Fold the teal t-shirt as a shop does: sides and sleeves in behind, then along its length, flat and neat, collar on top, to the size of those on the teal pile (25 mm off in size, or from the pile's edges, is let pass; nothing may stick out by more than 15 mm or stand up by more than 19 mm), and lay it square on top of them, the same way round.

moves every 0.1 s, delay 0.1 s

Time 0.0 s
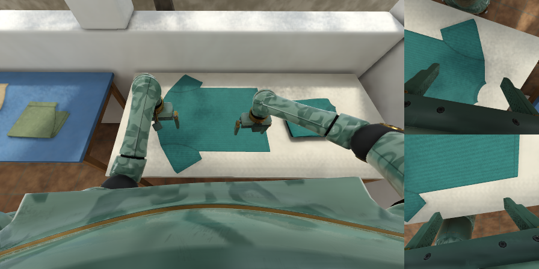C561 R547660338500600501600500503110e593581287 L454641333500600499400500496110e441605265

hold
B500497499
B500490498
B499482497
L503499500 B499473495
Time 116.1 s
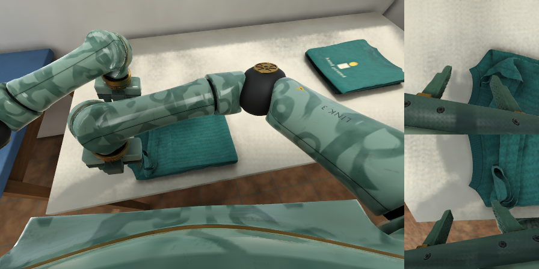C561 R439609283476597496595525517070e521556303 L430610332475597496595525517070e388563287

R519497501 L519496501500500501500
R519499502500500500500 L519498503
R519500503 L519500504
R520501503 L520500503
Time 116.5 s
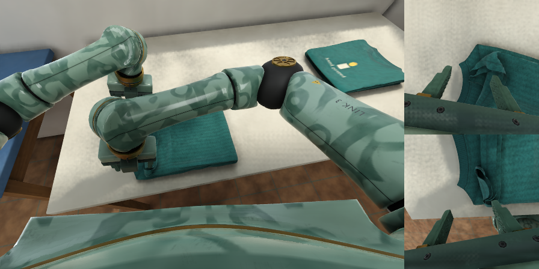C561 R447608284474597496595526517070e530555306 L438609333474597495595526517070e393561293

R519501503 L520501503
R518501503 L518501503
R515501503 L514501502
R511502502 L511502502
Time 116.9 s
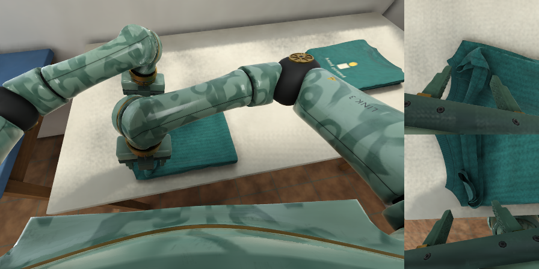C561 R455609285474597496595526517070e538555309 L446610335474597495595526517070e400561296

R507505501 L507504501
R504508500 L504508500
R503512500 L503512500
R503516500 L503516500
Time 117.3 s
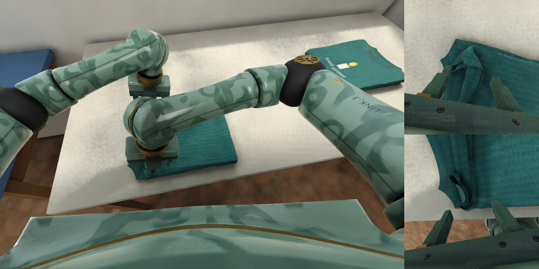C561 R458611286475597495595526517070e541556309 L449613335474597495595526517070e403562297

R503517500 L503517500e506517495
R502516500 L502516500
R501513500 L501512500
R501509499 L501508500
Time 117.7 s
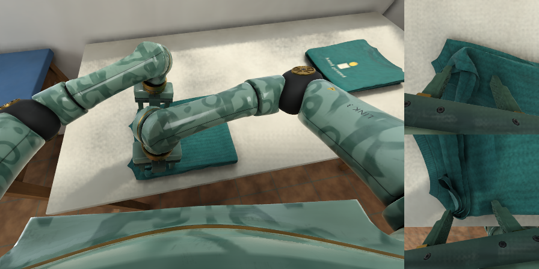C561 R459619286475597495595526517070e543561307 L450620335474597495595526517070e406568295

R499504499 L499504499
R496501499 L496501499
R493500498 L493500499
R491500498 L491500498
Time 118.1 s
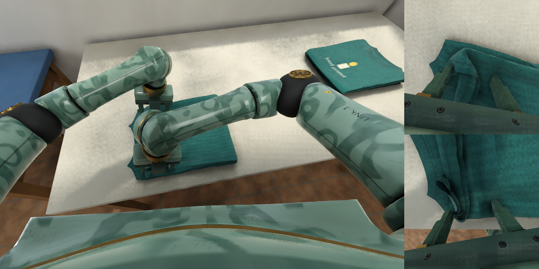C561 R458620286475597495595526517070e542563307 L449622335474597495595526517070e406570294

R489499497 L489500497
R487499497 L487500497
R486500497e488505495 L486500497
R486500497 L486500497
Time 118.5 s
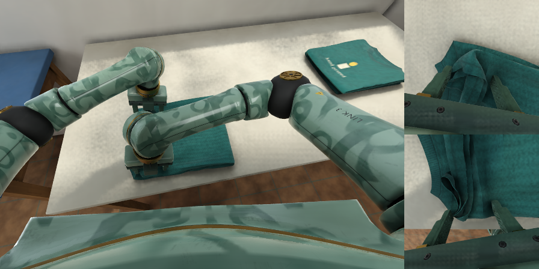C561 R453620285475597495595525517070e537563306 L444622334475597496595526517070e402570293

R487500497 L487500497
R488500497 L487499497
R488500497 L488499497
R488500497 L488500498
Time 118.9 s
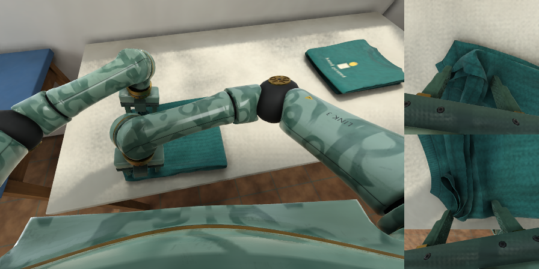C561 R447620284475597495595525517070e532564304 L438622333475597496595526517070e397570290

R487500497 L488500498
R487500497 L487500497
R486499497 L486500496
R486499497 L486500497
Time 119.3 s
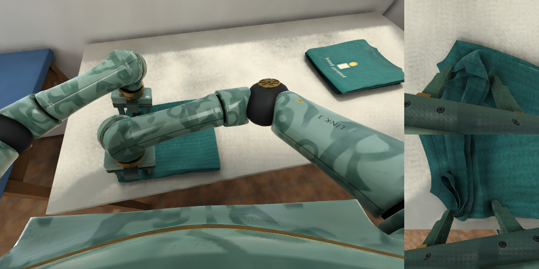C561 R442620283475597495595525517070e527564302 L433622332475597496595526517070e393570288

R487500497 L487500497e493503492
R487500497 L487500497
R488500497 L488500497
R488500498 L488500498
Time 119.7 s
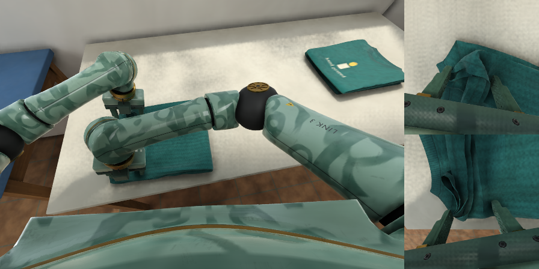C561 R435621282475597495595525517070e520564299 L426622331475597496595526517070e388570284

R489500498 L489500498
R491500498 L491500498
R493499498 L492500498
R494499499 L494499498
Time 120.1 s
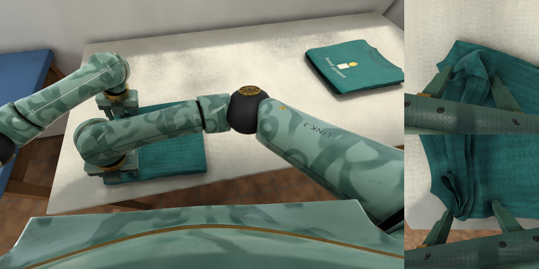C561 R431621281475597495595525517070e517563297 L423622330475597495595526517070e386570282

R495496498 L495496499
R496492498 L496492499
R497488499 L497488499
R498486500 L498486499
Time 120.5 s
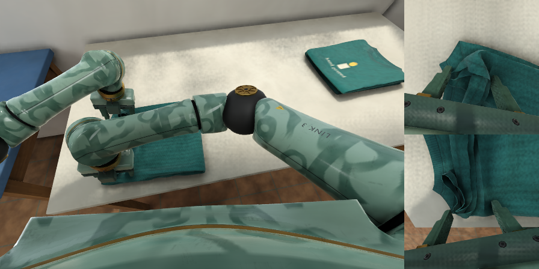C561 R429618281475597495595526517070e515562297 L420620330475597496595526517070e384569281

R499488500 L499487499
R499491499 L499490499
R499494500
L500498500
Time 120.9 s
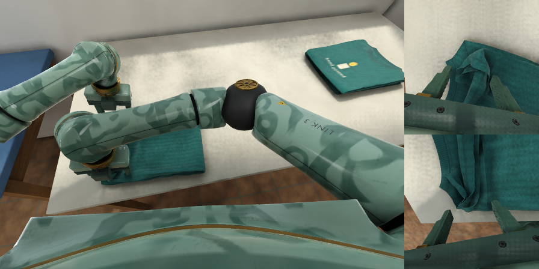C561 R429614281475597495595526517070e514560297 L420615330475597496595526517070e383565282

hold
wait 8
R502497501500501500497 L504497501500501499497
R505493503500503499500 L508493504500502499495
R509489505500503498496 L513489507500503499500
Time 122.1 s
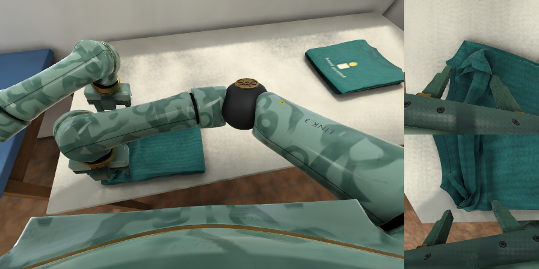C561 R429613281475597495595526516069e514559298 L421614330475597496595525516066e383565282

R512488507501503498495 L517487508501503499500
R514489507501503499500 L520488508501503498500
R516491507500503499500 L521491508500503498495
R519496506500502498500 L524496506
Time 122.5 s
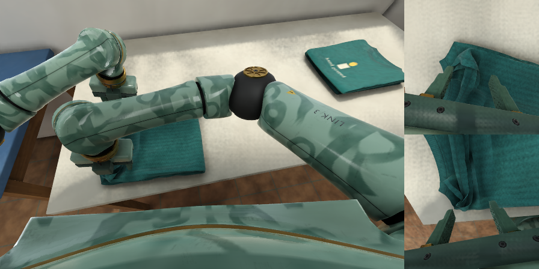C561 R434608284477597498596524512062e517555301 L427610333477597497597523512065e387562287

R523499504500500498495 L527499505500500499500
R529500504 L532499505501500498500e521504513
R534501504500500498500 L536500504501500498496e525505513
R538502504 L539501504e528504514
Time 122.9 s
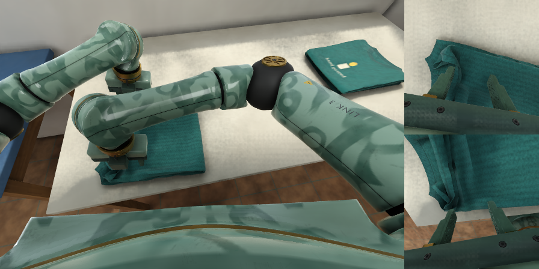C561 R444607286478598498597522511057e526554306 L439608336479598498597521511060e395562293

R540502504500500498496 L539501504500500499497
R541502504500500498500e536500508 L540502504500500498500
R541502504500500498497e536500506 L540501504501500498500
R540502503500500498500e535500504 L537502502501501498500
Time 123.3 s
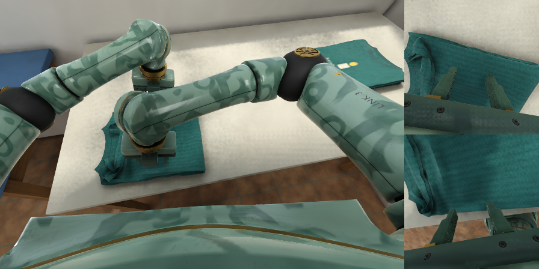C561 R461608288480598498598520510053e541553310 L457609338481598497598519511053e408563299

R536502503500500497500 L534502502501501498495
R531503502 L529502503500500498500
R526504502500500498497 L525502502500500498500
R521505502500500498500 L521504502
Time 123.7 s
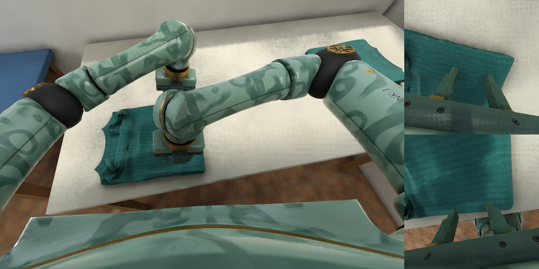C561 R477609289483599499598517510050e556553311 L472610339483599498598517511048e421564302

R518506502 L518506501501500499500
R516507502 L516507501
R515509501500500499500 L515509501500500499497
R513510500500500498500 L513509501500500499500
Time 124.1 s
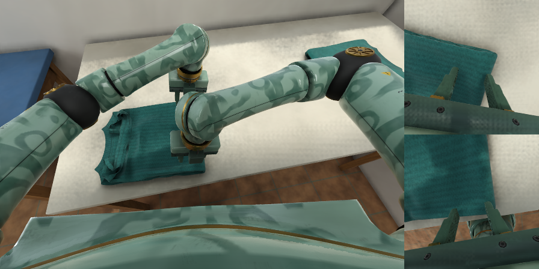C561 R486612290485599499598516510047e564554310 L480613340485599498598515511048e428566302

R511509501500500498497 L511509501501500499500
R508506501 L507506501501500498500
R505504500e505506497 L505504501
R502502500
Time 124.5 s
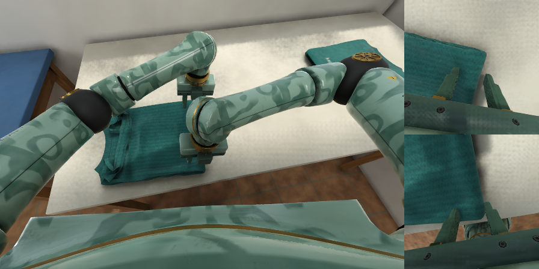C561 R491616291487599499599513510044e568555309 L485617340486599499598514511045e433568301

hold
hold
hold
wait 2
R500502499 L499502499
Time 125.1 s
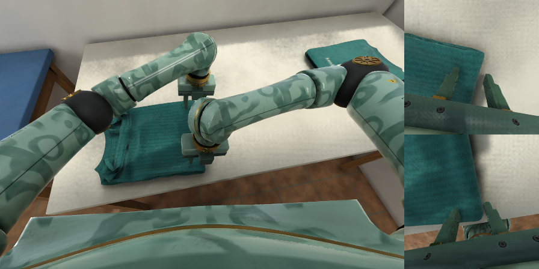C561 R491616291487599498599513510044e569557308 L486618341487599499599513511045e434568301

R500505499 L498504499
R500507499 L497507499
R500509499 L496509499
R500510499 L496509499
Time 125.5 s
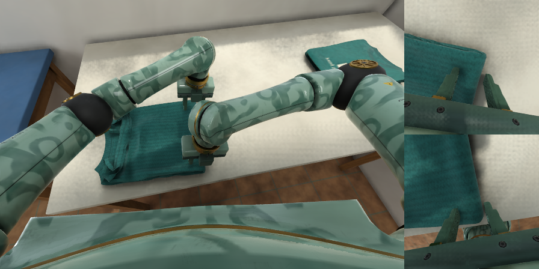C561 R491619291487599499599513510044e569558308 L485620340487599499599513511045e433570300

R500509500 L497509499
R500507500 L499508500
R500506500 L500506500
R500506499 L500505500
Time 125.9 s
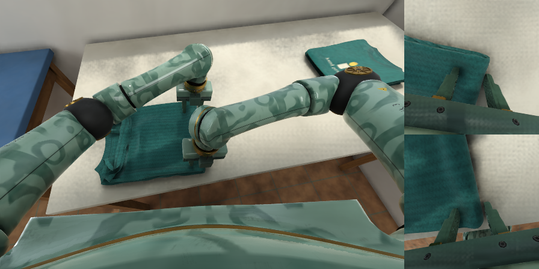C561 R491623291487599498599513510044e569561307 L484624340487599499599513511045e433572299

R500506499 L500506500500500500497
R500504500 L500505499500500500509
R500503500 L500503499
hold
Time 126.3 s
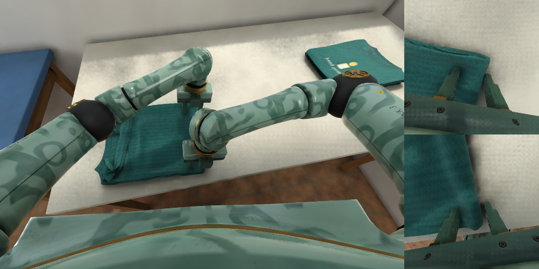C561 R491625291487599499599514510044e569563306 L484626340487599499599513511044e433573298

hold
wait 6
R499501499500500500496 L499501500500500500496
R498501499500500500492 L498501499500500501492
R498501499500500501500 L497501499
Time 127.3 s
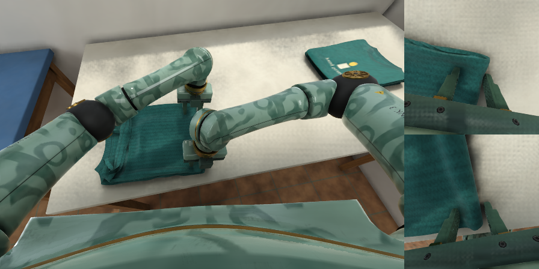C561 R491625291486599499598514511044e569563306 L484626340487599499599513511041e433573298

R498502500500500501496 L497501500500500502495
R498502500500500502500 L497501499
R498501499500500502495 L498502499499499502495
R497501499499500502500 L497502500499500502500
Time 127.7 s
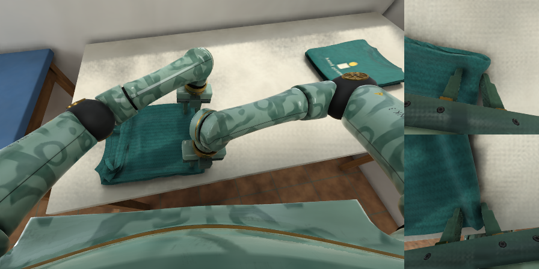C561 R490625291484599499598516511032e570564306 L483626340484599499598516511033e433572299

R498502499499500502495 L497501500500500503495
R498502499500500503500 L497501499500500503500
R497502499500500503494 L497501499499500503494
R497501499499500503500 L497501500499500503500
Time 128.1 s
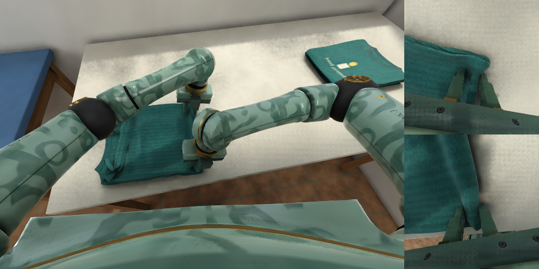C561 R489625291480598498597520511026e571565305 L482626340480598498597520511025e434572299

R497501499499500503493 L497501500500500503495
R497501499 L497501500
R497502499500500500494 L496501500500500501493
R497502499500500500500
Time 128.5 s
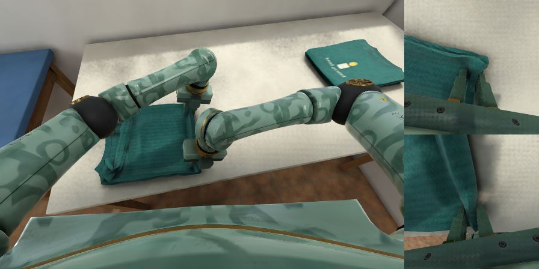C561 R488624291476597497596524510013e572566304 L481626340476597498597524510015e435571299

R498502499 L497501499
hold
hold
R499501499500500500495 L498501500500500500490
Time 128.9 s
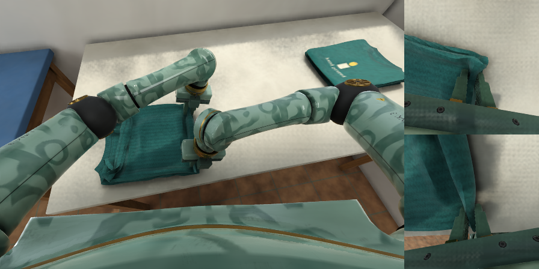C561 R487624290476597497596524510013e572566304 L480626340476597498596524510015e435571299

hold
R500502500 L499501500500500500497
R500502500500500500495 L499501500500500500495
R500502499500500500495 L499501500500500500495
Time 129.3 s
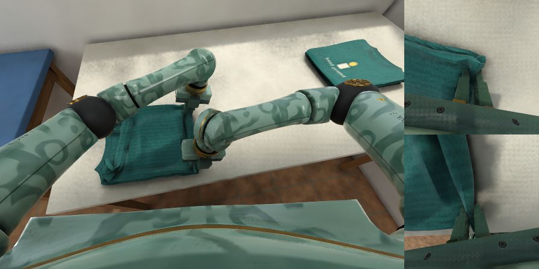C561 R487624290476597498596525511010e572566304 L480626340476597497596524510010e435571299

hold
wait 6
R500500500500500499500 L500500500
R500498500 L500498501501499499500
R500494500500500499500 L500494501
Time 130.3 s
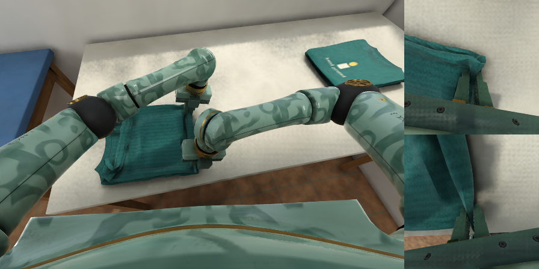C561 R487624291476597498596525511009e572566304 L480625340476597497596524510009e435571299

R501491501501500499500 L500490501
R502489502501499499500 L501488502
R502487501 L502487502501500499500e500497501
R502486502500500499500 L502486502
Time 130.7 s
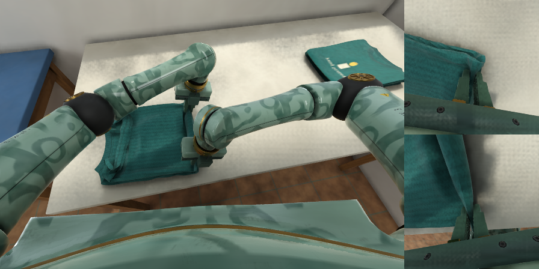C561 R488621291477597499597523511008e572563305 L480622341477597498597523511009e434569300

R502487503501500498500 L502487502501500499500
R503487503502499498500 L503486503502499498500
R504486504502499497500 L503486504503499497500
R505485506503499496500 L504485506503499497500
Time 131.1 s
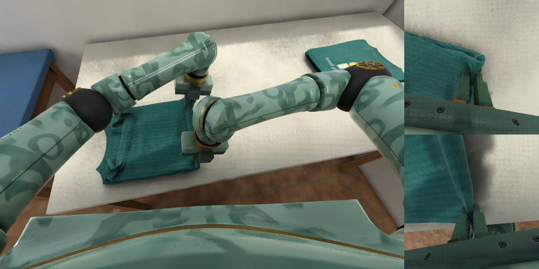C561 R489615292479598500597521512008e571558307 L481616342479598500597521512009e433567301

R506485506503499496500 L505485506503499497500
R507484507503499496500e500486504 L506484507503499496500
R508483508503498497500e501485503 L507483508503499496500
R508483509503498497500e502482503 L507482509504499497500
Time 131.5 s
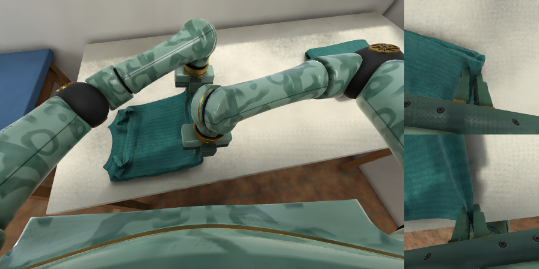C561 R492608295484599504598515514008e571551309 L484610345484599504598515515009e433564303

R508483510503499496500e502481503 L507482509504499497500
R509483510503499496500 L507482510503499496500
R509483510503499496500 L508483510503498496500
R509483511503499496500 L508483510504498497500
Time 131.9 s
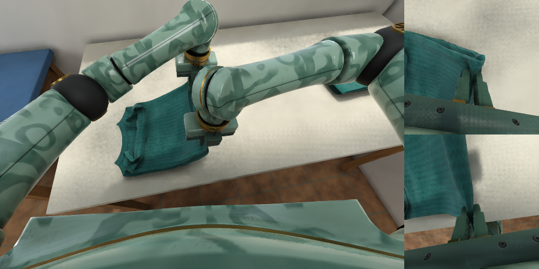C561 R495601300489599508598509517008e572543311 L487602349489599508598509517009e434560304

R509483511504499496500 L508483510504499497500
R509483511504498496500 L508484510504499496500
R510484511504498495500 L508484511505498495500
R511484512505498494500 L509483512505498494500
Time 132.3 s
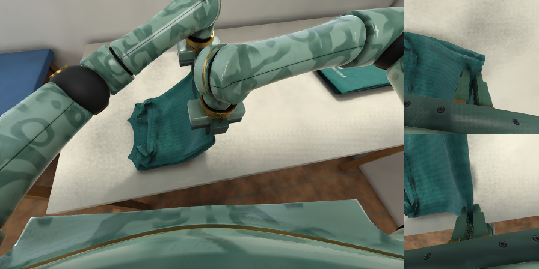C561 R499593305495599513598503520008e573535311 L490595354494599513598503520009e437557305

R511484512505498494500 L509483512505498494500
R511483513505498495500 L509484512505498495500
R512484513505498495500 L510484513506498495500
R513484514505498494500 L511483513506499494500
